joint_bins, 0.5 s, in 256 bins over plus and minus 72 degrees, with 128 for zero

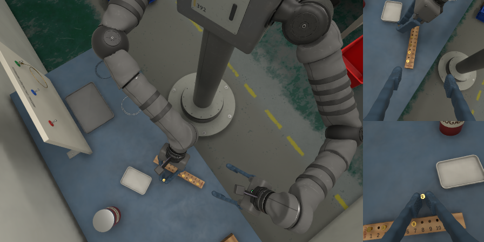R joints 87 -9 -116 75 -145 72 74, 606 157 41, 57 8 -82, 14 -99 0, 7. L joints 29 57 -17 98 -124 114 -99, 492 334 133, 5 -57 -82, -100 -9 1, 90. Camera 576 207 924, -21 -14 -97, -59 81 1

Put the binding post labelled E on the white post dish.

128 147 128 129 135 110 112 0 128 128 128 128 128 128 128 184
